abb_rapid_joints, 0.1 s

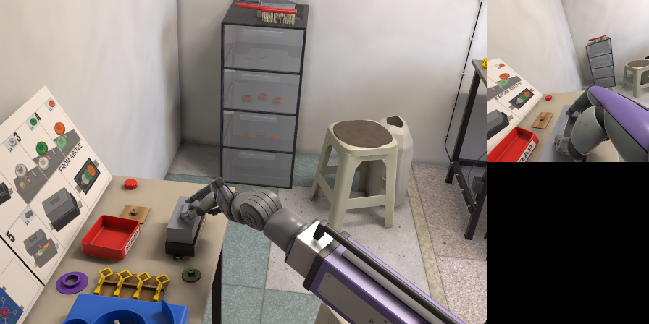R joints 25 104 36 -12 -40 81, 698 -291 87, 83 13 -54, 15 -99 0, 18, tips 14 19 122, 14 72 123, 7 33 70, -8 29 64, -17 31 56. Torso joints 363. Base. Camera 316 646 827, 22 -82 -52, -96 -28 3
MoveAbsJ [24.6,103.6,35.7,-11.9,-40.2,81.4], vmax, fine, tool0;
g_MoveTo 18.3;
Set_thumb [14.4,19.2,121.9];
Set_index [14.5,72.5,123.0];
Set_middle [6.7,32.6,70.0];
Set_ring [-7.7,28.9,64.1];
Set_little [-16.9,30.8,56.4];
Set_torso [362.6];
Set_base [0.0,0.0,0.0];

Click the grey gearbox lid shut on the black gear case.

MoveAbsJ [24.6,103.6,35.2,-12.0,-39.8,81.5], vmax, fine, tool0;
g_MoveTo 3.5;
Set_thumb [17.2,30.4,119.8];
Set_index [16.3,59.6,122.0];
Set_middle [6.6,32.6,70.0];
Set_ring [-7.9,29.2,62.8];
Set_little [-15.8,31.0,56.9];
Set_base [0.1,0.0,0.0];
